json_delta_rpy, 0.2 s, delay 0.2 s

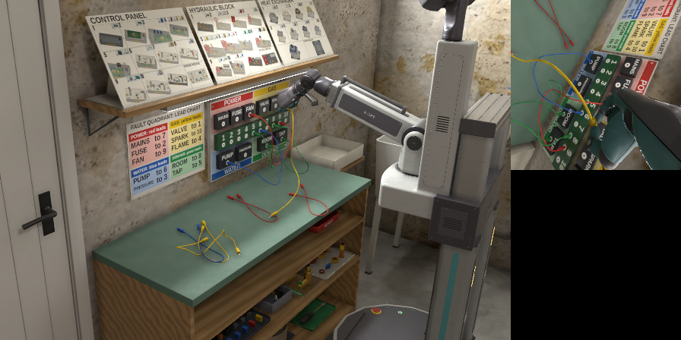R 658 -76 380, 35 -75 -56, 72 60 -35, 0, tips 18 37 104, 21 57 104, 7 33 70, -8 29 65, -17 30 57. Base. Camera -459 2017 1027, 48 -79 -37, -85 -53 2

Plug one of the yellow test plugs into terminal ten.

{"arm": {"position": {"x": 11.8, "y": -41.8, "z": -22.6}, "rotation": {"roll": 5.5, "pitch": -1.0, "yaw": 5.2}}}
